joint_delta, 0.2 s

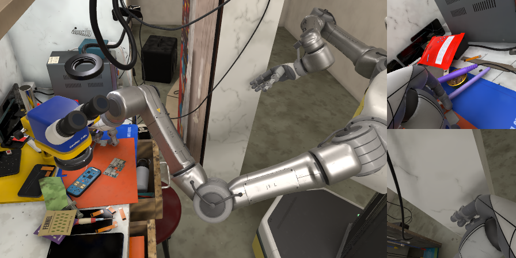R joints 87 51 -59 140 -121 95 1, 474 -23 792, 42 74 -53, 61 -66 -43, 104, tips 9 -10 133, 25 112 135, 7 113 135, -11 113 131. L joints 43 46 2 86 35 -93 26, 726 525 728, 5 -9 -99, -95 -32 -2, 14, tips 16 -28 122, 18 -71 123, 6 -47 80, -11 -43 71. Torso joints 389. Camera 127 923 1360, 43 -64 -64, -80 -60 7

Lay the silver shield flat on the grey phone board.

R500500500499500500499500 L501499498496501500499499t501497500i500501501m500500500r500500500
